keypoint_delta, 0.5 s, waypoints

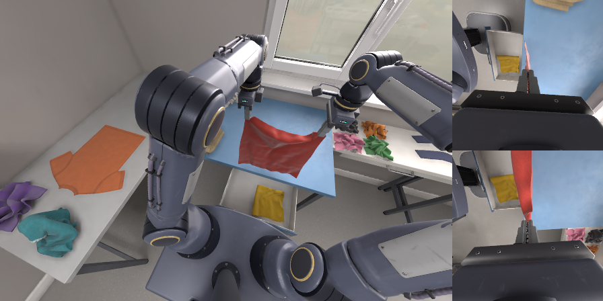R 339 407 350, 0 100 0, 31 0 95, 2. L 82 405 434, 7 100 -2, 32 0 95, 2. Base. Camera 1555, 0 83 56, 100 0 0

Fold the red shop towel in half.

R491518457502501504499501496 L482519462501500503498499495 B500500500
